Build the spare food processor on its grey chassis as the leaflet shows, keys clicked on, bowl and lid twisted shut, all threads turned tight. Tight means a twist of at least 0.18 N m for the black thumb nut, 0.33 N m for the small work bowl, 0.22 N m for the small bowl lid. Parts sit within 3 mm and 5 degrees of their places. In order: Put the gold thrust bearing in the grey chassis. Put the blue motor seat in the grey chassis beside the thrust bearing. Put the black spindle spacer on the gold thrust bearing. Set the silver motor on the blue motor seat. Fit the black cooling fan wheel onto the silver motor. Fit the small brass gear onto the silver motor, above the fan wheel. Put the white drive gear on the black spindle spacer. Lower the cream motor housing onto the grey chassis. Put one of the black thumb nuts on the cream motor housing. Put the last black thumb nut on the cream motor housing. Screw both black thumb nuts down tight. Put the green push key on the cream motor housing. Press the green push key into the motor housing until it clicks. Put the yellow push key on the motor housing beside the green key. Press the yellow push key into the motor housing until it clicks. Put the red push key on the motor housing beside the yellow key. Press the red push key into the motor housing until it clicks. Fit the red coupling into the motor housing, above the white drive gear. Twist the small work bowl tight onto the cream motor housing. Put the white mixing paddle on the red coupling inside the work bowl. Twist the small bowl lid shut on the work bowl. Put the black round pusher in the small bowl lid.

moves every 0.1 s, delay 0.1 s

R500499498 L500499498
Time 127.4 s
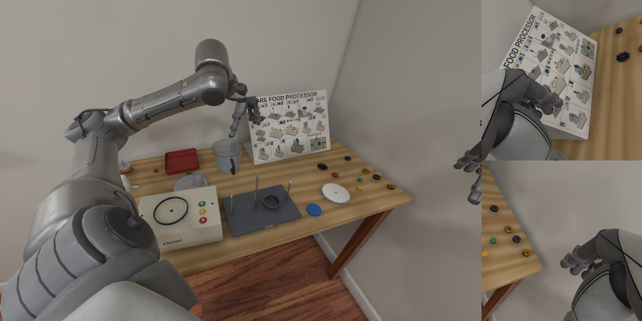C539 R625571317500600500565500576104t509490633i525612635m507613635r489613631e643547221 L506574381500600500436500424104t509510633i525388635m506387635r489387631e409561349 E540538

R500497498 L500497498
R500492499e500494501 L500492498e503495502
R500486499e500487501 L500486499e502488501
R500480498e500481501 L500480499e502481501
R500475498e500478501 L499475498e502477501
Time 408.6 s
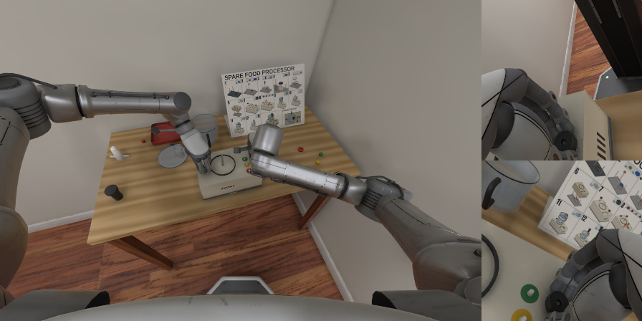C552 R514641363500600502493498600020t515531635i525568635m506567635r489546561e594611298 L464641349502600500432501574017t516467633i526434635m506433634r489454560e392552317 E500552

Rt500502500i500499500m501500500r500500501 Lt500489497i499504499m500504499
R499498498500498500500t500501500i500499500m501500500r500501499 Lt500498500i499501500m500501500
R499497498500489500500t500500501i500501500r500501498 L501497498500490500500t500500499i499499500m500499500
R499495499500469500500t500499500m500501500 L501494498500469500500t500500499i500499500e481489488
R500494498500454500500i500501500e538466507 L501493498500454500500t500500499m500499499e473481481
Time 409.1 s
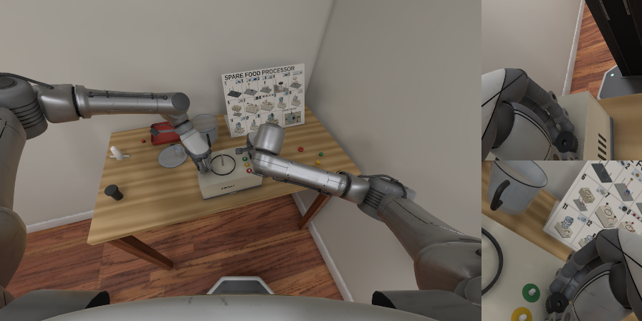C552 R513640363500600501471499596023t515530635i525569635m507569635r489546561e599607299 L464640349501600500419501558022t515470633i525432635m506432634r489454560e388549315 E500552

R501495497500449500500t500499499i500502500m500501500 L500495498500449500500i500499500m500499500e475476481
R501496498500453501500t499496500i500505500m500503500 L500497499501453500500t500502500i500496500m500496500e487468488
R502498500499466502500t499495500i500505500m500505500r500498504 L501499498501466499500m500496500
R502498501499478502500t500497500m500505500r500498507 L501499499501478498500i500497500
R501499500499484501500i500502500r500498507 L500500500501483499500t500502501i500497500m500498501r500502505e506480502
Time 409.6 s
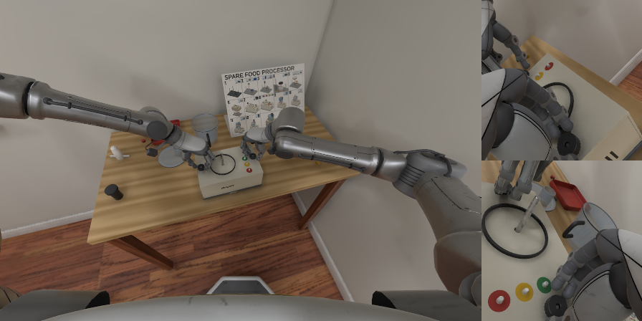C552 R513639362499600501415499553033t514525635i525574635m507574635r489544565e611589304 L464639350501600500401501490028t515472633i526428635m506427634r489454560e382534310 E500552

R501499499500485501500r500499505 L501499497500484499500i500497500m500498501
R500498499500484500500r500499503 L502499495500485499500t500502501m501498501r500501506
R500499498500484500500r500500502 L501500496500485499500t500501500r500501506e476537483
R500499499499481500500 L499500498501481500500r500501506e478540482
R501500499499471499500r500500501 L501500499501471500500m500499500
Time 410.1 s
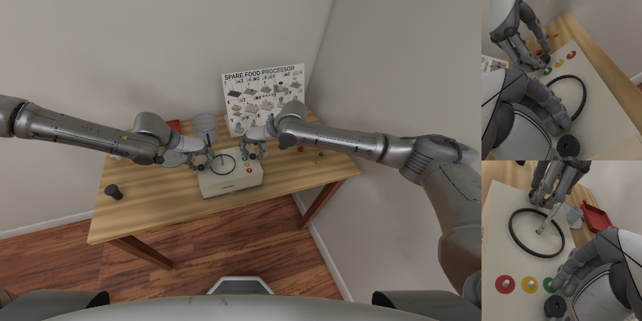C552 R514639362499600501403499524034t514526635i525575635m507576635r489544571e612581308 L465639349501600500408501460032t515474634i526425635m507425635r489456569e374544303 E500552

R501499499499462499500e477486520 L500500500501461500500
R500499499499454500500 L499500500501453500500
R500498499499448500500 L500500500502448500500e507552495
R500498499499446500500 L500500500502446500500
R500498499499446500500 L501499500501445500500
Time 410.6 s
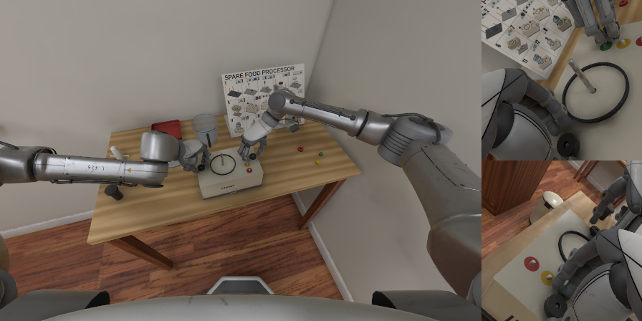C552 R514640362498600500418499442034t514526635i525575635m507576635r489543571e595576320 L464639349501600501471501404033t515474634i526425635m507424635r489456571e373573297 E500552

R501501499499446499500 L501502499501445501500e540541522
R501504498499446498500 L501505499500446502500
R501503498499461498500 L501504498500462502500
R501500498500483498500 L501501498500484503500
R501499498
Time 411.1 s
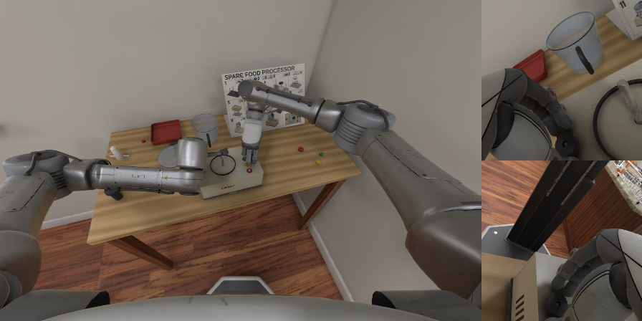C552 R514641362498600498480498402033t514526635i525575635m507576635r489543571e573574326 L464641349501600501544501410033t515474634i526425635m507424635r489456571e389589304 E500552

hold
L501500498500500501500
hold
Rt501504500i500498500m500498500 Lt500498500i500502500m500502500
R501499499500501500500t501506500i500496500m500495500 L501499499500501500500t501496500i500505500m500505500
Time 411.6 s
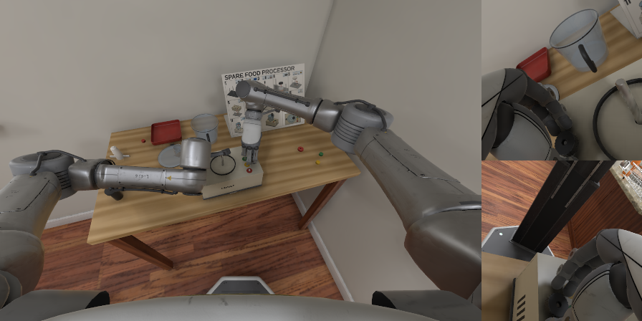C552 R514641362500600499480499402032t515526635i525575635m507575635r489543571e572574326 L464641349499600501544502410032t515474634i526426635m507425635r489456571e390589304 E500552

R501499498500502500500t501506500i500496500 L501499499500502500500t501496500
R501500498500503500500t500501500i500496500m500495500 L501499499500503500500t501496500i500504500m500505500
R501500498500503500500t501507498i500499499m500499499 L500499499500503500500t500501500i500501500m500501500
R501499498500503500500t502517495i499495498m500495497r500501497 L500499499500503500500t501491498i499504499m500504499r500500499
R501499498500509500500t503527491i499491497m500491496r500500497 L500499499500509500500t502479493i499509497m499508496r500500497e492491499
